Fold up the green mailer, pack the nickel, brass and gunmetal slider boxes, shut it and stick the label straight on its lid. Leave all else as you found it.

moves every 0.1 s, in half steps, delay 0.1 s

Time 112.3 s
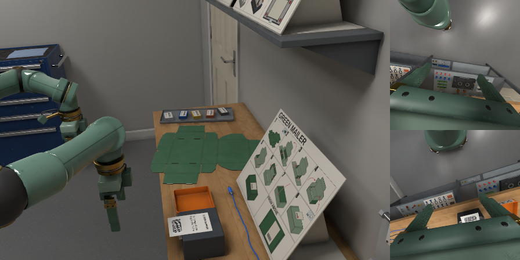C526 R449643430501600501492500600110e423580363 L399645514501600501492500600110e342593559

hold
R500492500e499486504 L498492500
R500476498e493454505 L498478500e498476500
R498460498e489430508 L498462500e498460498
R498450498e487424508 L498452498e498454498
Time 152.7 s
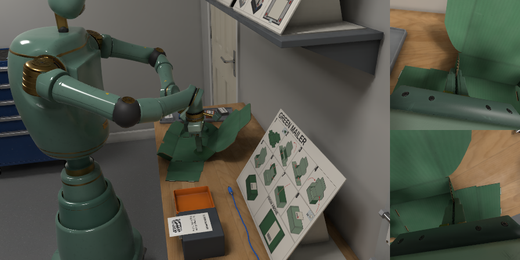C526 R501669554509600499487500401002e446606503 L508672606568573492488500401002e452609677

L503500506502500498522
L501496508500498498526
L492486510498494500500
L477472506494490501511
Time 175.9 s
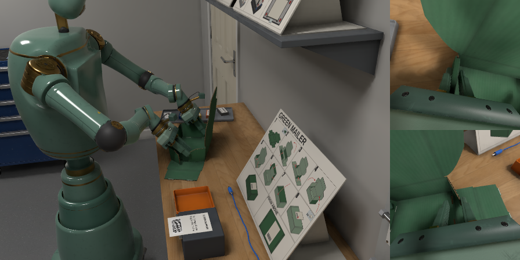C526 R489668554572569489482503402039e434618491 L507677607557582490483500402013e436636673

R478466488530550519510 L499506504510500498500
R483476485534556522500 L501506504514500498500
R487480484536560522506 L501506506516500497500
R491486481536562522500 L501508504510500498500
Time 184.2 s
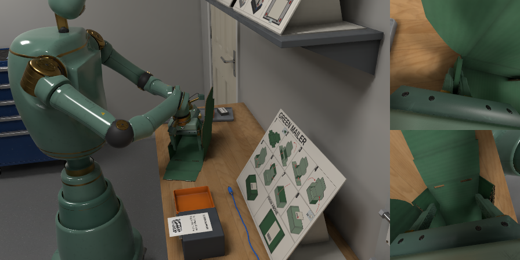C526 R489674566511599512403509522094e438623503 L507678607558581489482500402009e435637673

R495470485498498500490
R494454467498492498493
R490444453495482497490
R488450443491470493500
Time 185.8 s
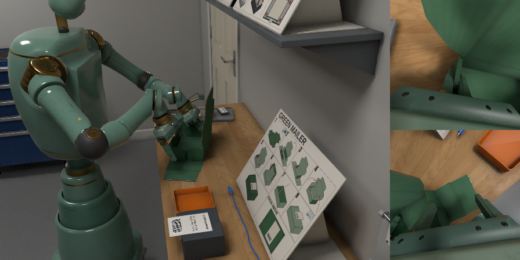C526 R483661537539592499462515409092e424618478 L507678607558581489482500402009e435637673

R498502486491472493500
R499502494495486497500
hold
hold
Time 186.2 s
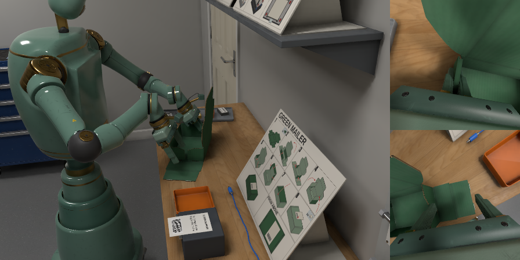C526 R483661534543590500480510403092e420618474 L507678607558581489482500402009e435637673

R499516496510500498500 L500500500494500501500
R499536492518500497500 L500500502488500502500
R497554494518498497500 L500500502486500502500
R500560498511498496500 L500500502488500502500
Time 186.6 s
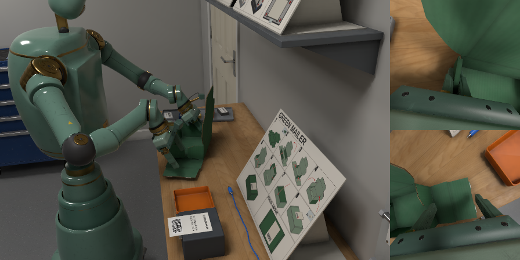C526 R483666533544589508480518404092e416619472 L508678608557580485482494402009e435637675

R500552502506500497500 L500500502492500501500
R499536506
R500516514502500500500
R503498520
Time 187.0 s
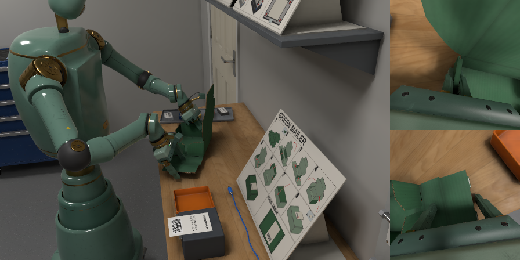C526 R483676535545588512481522404092e412624473 L508678608557580481482490402009e434637677

R503488518 L500500500502500500500
R502486512 L500500500506500499500
R502484512 L497500496508500499500
R502484514500500500482 L497500494510500498500
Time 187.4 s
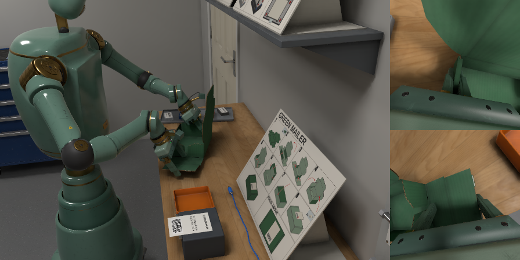C526 R484674537545588512481522404092e415624474 L508678608558580485482495402009e435637675

R502486514498500500500 L497500494508500499500
R502486514496500501467 L497500492504500499500
R502486514492500501500
R500488512485498505468 L499500494
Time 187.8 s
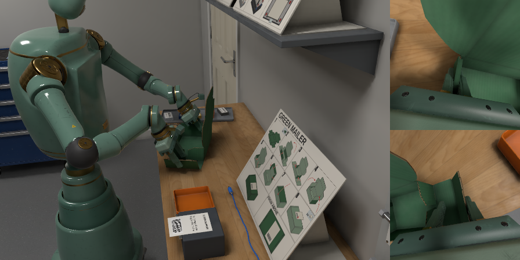C526 R484671539545589509481519404046e417624475 L508678608558581490483500402009e435637674

R499492506477498506500
R500496502472500505492
R499498494482500503500
R498500490494500501491
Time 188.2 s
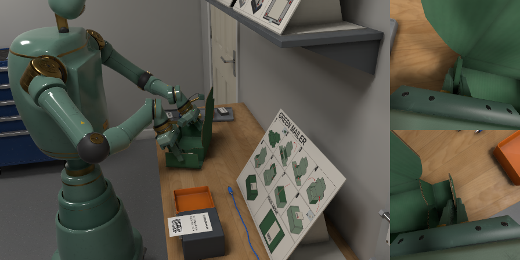C526 R484670540542591495481503402009e423623481 L508678608558581490482500402009e435637673

R496500490498500500500
R497498496
R500488502494500501500
R501476508490500502500
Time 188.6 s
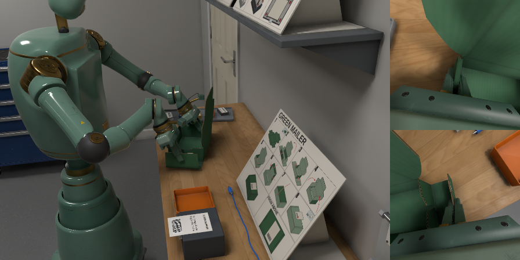C526 R484669539542591494481502402002e424623481 L507678607558581489482499402009e435637673

R503468518484500503500
R506464525478500504500
R508466535470500505500
R510468543465500506500
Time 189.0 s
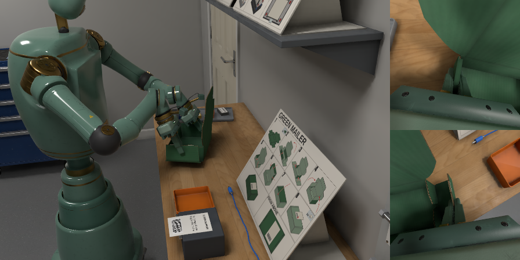C526 R485662544538590478481485403002e434619491 L507678607558581489483500402009e435637673

R511472551463498507500
R511478553461498507500e566442600
R511486553462498505500e558432602
R510490547468500504500e541440594
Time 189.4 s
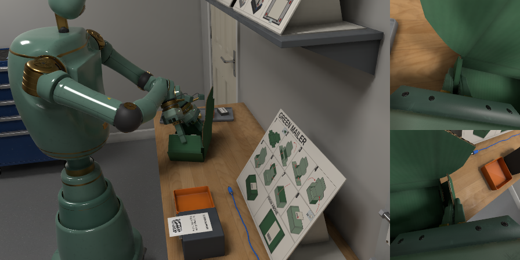C526 R487658555533582453483457411002e448607512 L508678608559580490483500401009e435637673

R507494527482500501500e520468557
R502496510
hold
hold
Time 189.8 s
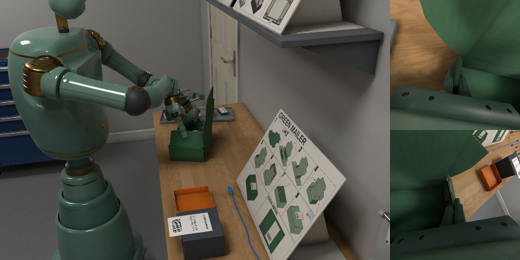C526 R488658559531579447483449415002e451603519 L508678608558581490483500401009e435637673

hold
R499494496500500498522
R498490490502500498524e502484486
R496486478513498496500
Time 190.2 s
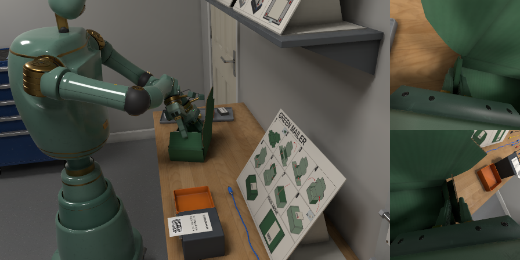C526 R488657558531579447483450415026e451603519 L508678607558581489483500402009e435637673

R496480464527500493500
R494476442543500492500
R493476424555500490500
R495486412557502490500
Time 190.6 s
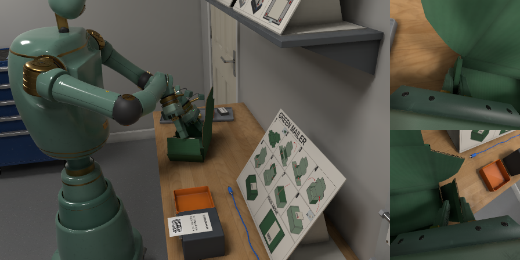C526 R487652549536588468482473405026e447603502 L508678607558581489482500402009e435637673

R500502409555502490504
R509530421553502491500 L500500500500500500500
R516550442549502489503
R524558484543500489500
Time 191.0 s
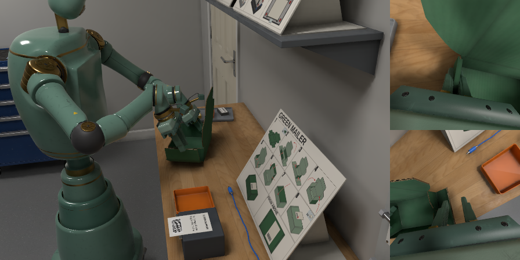C526 R488655531543590504480514403033e424611473 L507678607558581490482500402009e435637673

R527556526537500490500
R522544547527502491500
R519530551519502493524 L498500498
R514520546527502491500
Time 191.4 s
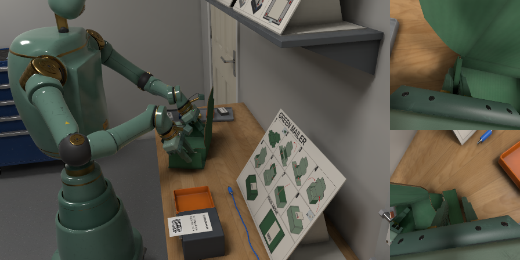C526 R493665535549584525482537409047e415618470 L508678608558581491484500401009e435637673

R509516539539504489520
R505516532535504490500
R507516529525504490489
R508510537513504492500
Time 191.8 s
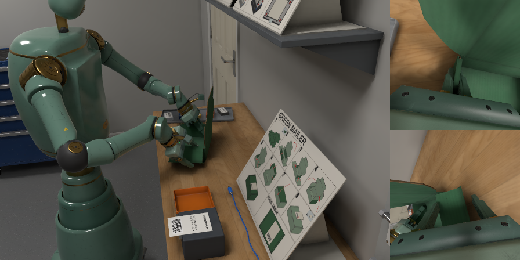C526 R495668543555572542484559421072e411624472 L507678607558581491484500401009e435637673

R507502541503506493486
R508496545495506495500
R508496543493504497487
R507498537501502496500
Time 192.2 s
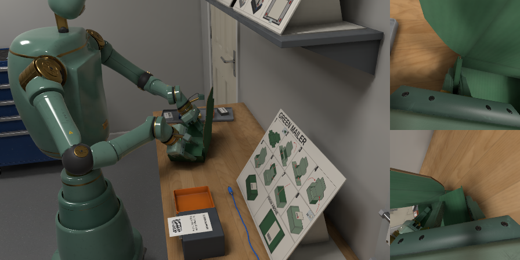C526 R497668552560568541484561422046e412630477 L507678608558581490483501401009e435637673

R504502534505502495493
R503512520478502502500
R502518510446500507500
R501522508440500506500
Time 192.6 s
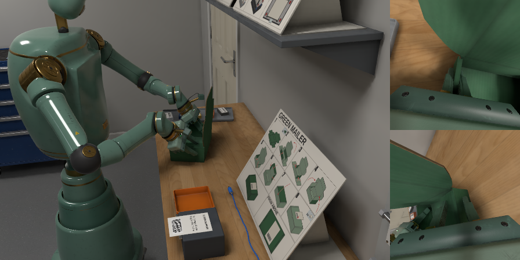C526 R498669557561572533483552416037e416633483 L507678608558581491483501401009e435637673

R501526506450500505497
R500530500460500505505
R498532498464500504506
R500530500467500506490
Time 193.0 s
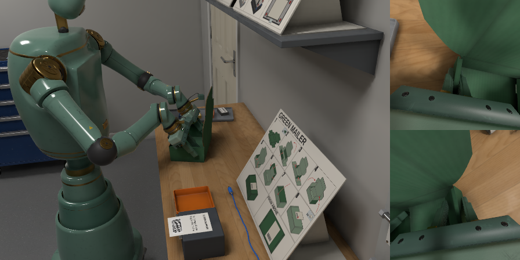C526 R498673557559580504481519404032e425633494 L507678608558581491483501401009e435637673

R500524500469500507492
R498516498481498505500
R497510492492498503490
R496506487498500502490
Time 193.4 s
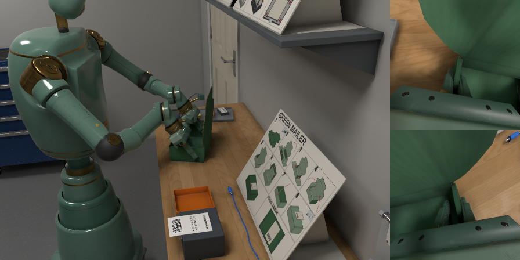C526 R498676557557582490481501402027e429634501 L507678608558581490483500401009e435637673

R497504482498502502490
R497500484496502503490
R498498486496502503490
R500500488494502503490
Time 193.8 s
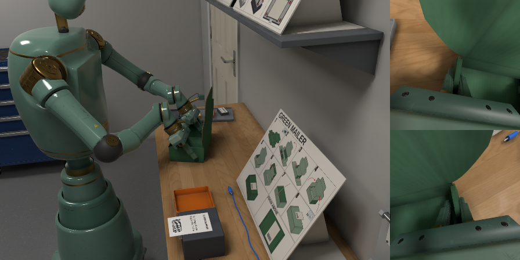C526 R497676555557582491481503402020e428634499 L507678607558581489483500402009e435637673

R501502492494502501490
R501502492494502501491
R499502494494502503492
R499502496494500503493
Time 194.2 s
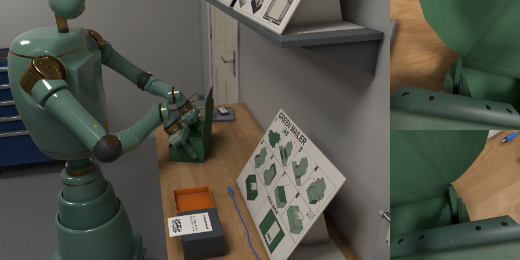C526 R497676555557582490481501402012e428633499 L507678607558581490483500402009e435637673

R499502496496500501494
R500502498498502500495
R500502498498502500495
R500502498498502500504
R500504498
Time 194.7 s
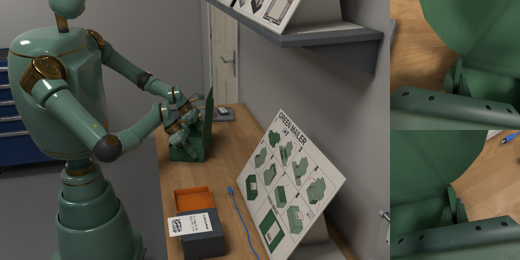C526 R497676554557582490481501402009e428633499 L507678607558581490483500402009e435637673

R500508498
R500506498494500501500
R499504496490500502500
R499504494486500502500
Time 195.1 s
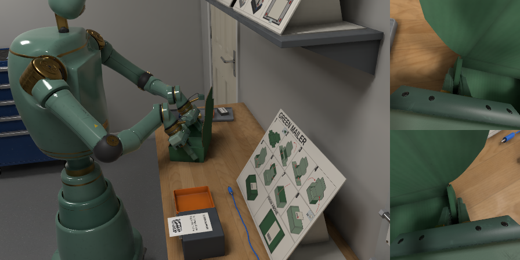C526 R497677554556582487481498402013e428634500 L507678607558581490483500402009e435637673

R499506492484500503500
R499510492489500504500
R499514492
R499520492496502501497
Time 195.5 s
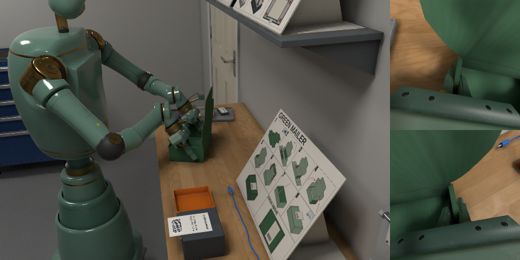C526 R497677554555581481481490402016e429634502 L507678607558581490483500402009e435637673

R499524492
R499526492
R501528492
R501528492
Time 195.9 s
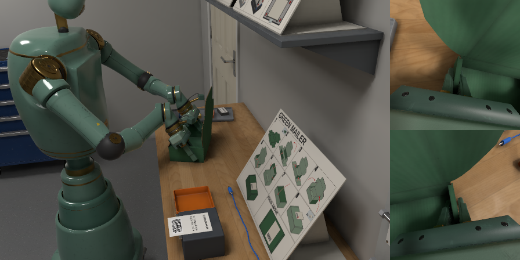C526 R497678554553583482481490402016e430634503 L507678607558581490483500402009e435637673

hold
hold
R502524489493502495503 L498502500502502502514
R502522489491502495500 L496506501507502503500
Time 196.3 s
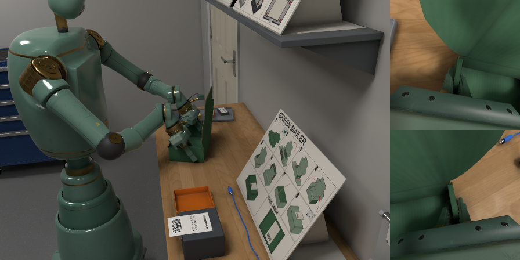C526 R497679554552583482482490402015e430634503 L507678607558581490483500402009e435637673

R502524489 L497514505510502500500
R503524493495502493504 L501522504514502498500
L501526506516500497500
R503524493494500491500 L501528506511500496500
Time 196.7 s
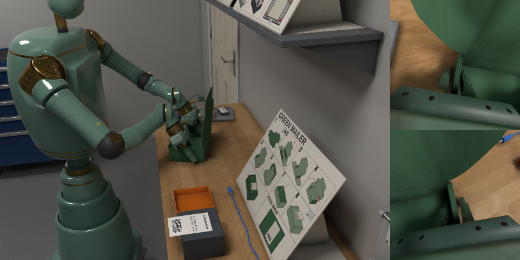C526 R496679553551584480481488402023e430634504 L507679608557582496482508402023e436637671

R505522493 L503526504
R505520493
R505508493 L504512501
R505498495498500488500 L504500501498500490500
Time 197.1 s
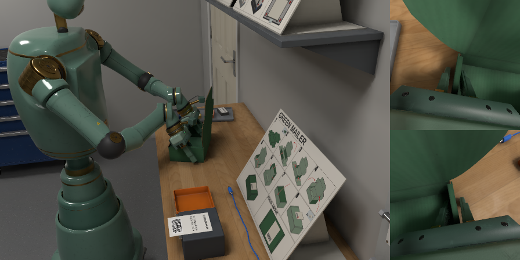C526 R496679553550584480482487403023e430634504 L506680608555584499481511402023e437637669

R506492499512502486500 L504492497486500492500
R507490505524502486500 L503488491477500496500
R505492503518500489500 L501490492481500497500
L499494496
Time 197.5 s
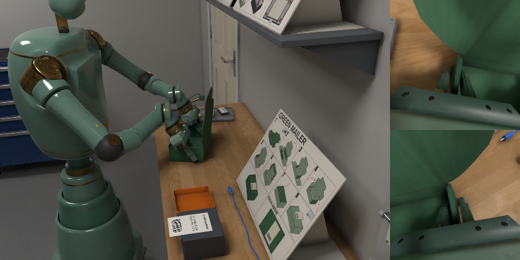C526 R497678554554583488480499402023e429634501 L507678607556583491482502402023e436637672

R498498502
hold
hold
hold
R500498502500500500489
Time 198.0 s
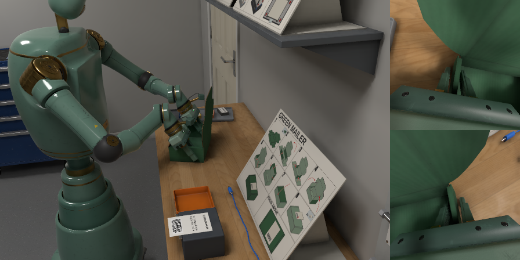C526 R497677554556582489480500402023e428634499 L507678607557582489481500402023e436636673

R500498502500500500477
R500494500
R498494498
R498494498
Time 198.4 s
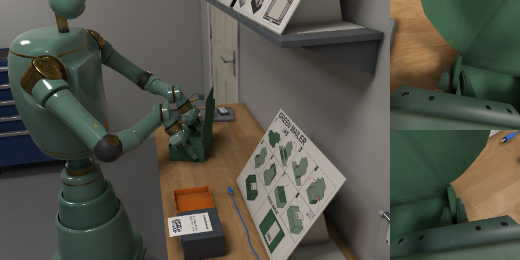C526 R497676554556582489480500402009e428634499 L507678607557582489481500402023e436636673

hold
hold
R500500500
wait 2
R500502498500500500510
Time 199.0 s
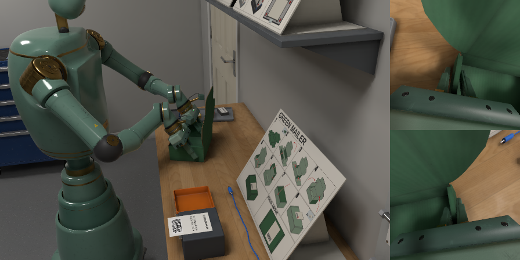C526 R497676554556582489480500402009e428634499 L507678607557582489481500402023e436636673

R498504498500500500504
R497506496496500501500
R497504496490500502500
R499504494486500502500
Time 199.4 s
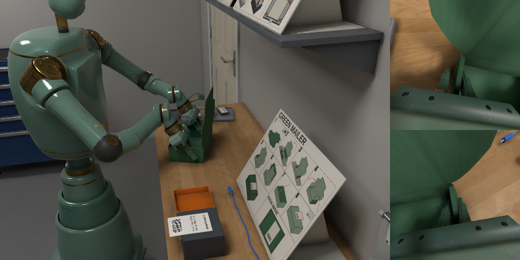C526 R497677554556582487480498402016e428634499 L507678607557582489481500402023e436636673

R499508494484500503496
R499512494487500504500
R499516496
R500522498
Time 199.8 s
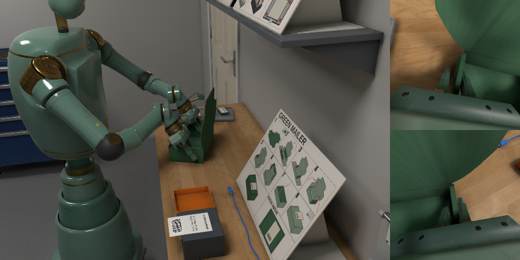C526 R497677553555581481481490402015e429634502 L506678607557582489481500402023e436636673

R500526498
R500528498496500501507
R500530498496500499506
hold
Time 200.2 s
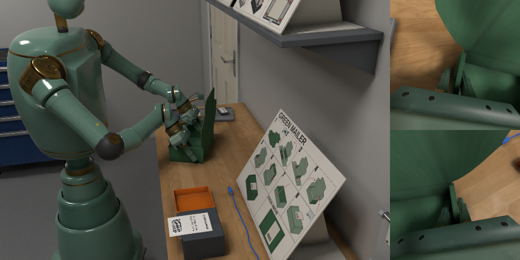C526 R497678553553583482481491402016e429634502 L506678607557582489481500402023e436636673

R501528496
hold
hold
R502502500500500500500
hold
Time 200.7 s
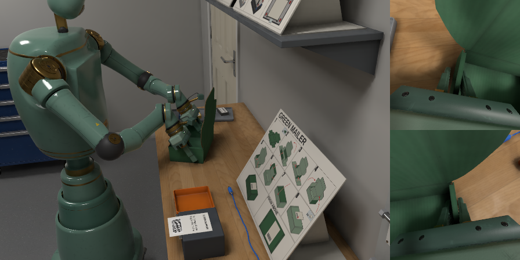C526 R496679553551584483481492402015e429634502 L506678607557582489481500402023e436637673

hold
L498498500
hold
R502500498495500497500
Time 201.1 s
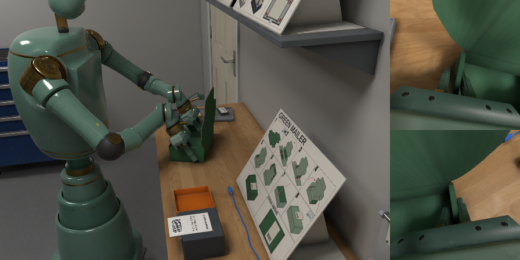C526 R497679553552584483481492402015e429634502 L507678607557582489481500402023e436636673

R501496496494500491500
R499494494492500489500
R499502494491498493500
R501510494491498497500
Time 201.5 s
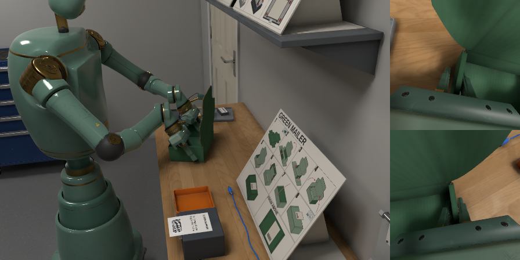C526 R497677553555581481481490402015e429634502 L507678607557582489481500402023e436636673

R501516494
R499520494493500497510
R499524494491500495500
R497526496
